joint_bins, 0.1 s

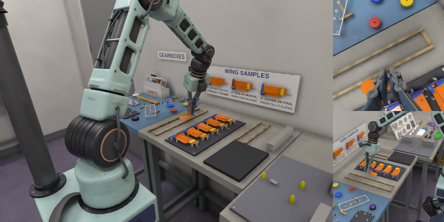R joints -14 27 -4 99 26 48 -82, 542 188 56, 8 32 -94, 97 -23 1, 7. Torso joints 209. Base. Camera -116 -423 423, 59 71 -38, 75 -66 -7

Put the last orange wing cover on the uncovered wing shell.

132 127 131 130 126 131 114 15 128 128 128 128
